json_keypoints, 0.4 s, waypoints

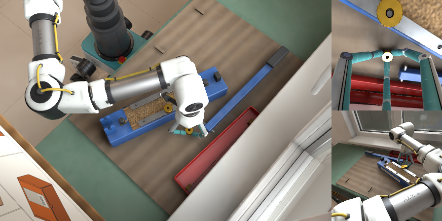R 633 -287 24, 0 0 -100, 52 86 0, 21, tips 0 -16 198, 16 9 199, -14 8 199. Base. Camera 818 -594 1136, -24 27 -93, 82 57 -5
{"arm": {"points": [632.7, -287.4, 144.3, 622.5, -304.8, 24.3, 643.6, -269.8, 24.4], "thumb": [0.0, -16.0, 198.5], "index": [15.5, 9.5, 199.4], "middle": [-14.3, 8.2, 199.2]}, "base": [0.0, 0.0, 0.000]}

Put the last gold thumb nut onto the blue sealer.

{"arm": {"points": [633.0, -287.7, 157.2, 626.5, -298.8, 37.2, 640.1, -276.4, 37.3], "thumb": [0.0, -3.2, 194.6], "index": [-3.5, -2.5, 192.4], "middle": [1.7, -0.3, 192.9]}, "base": [0.1, 0.0, 0.000]}
